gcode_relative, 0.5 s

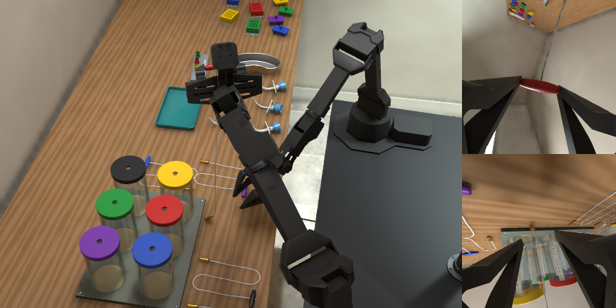R 390 -62 77, 59 43 -68, -58 82 1, 44. L 443 -29 534, 38 -92 -12, 92 39 -3, 49. Camera 215 918 1241, 14 -69 -71, -98 -21 1

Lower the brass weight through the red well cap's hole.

T1 G91 G1 X33.4 Y17.2 Z-14.9 A2.4 B-3.7 C-1.1 S30.0
T2 G91 G1 X0.0 Y0.0 Z0.0 A0.0 B0.0 C0.0 S39.1
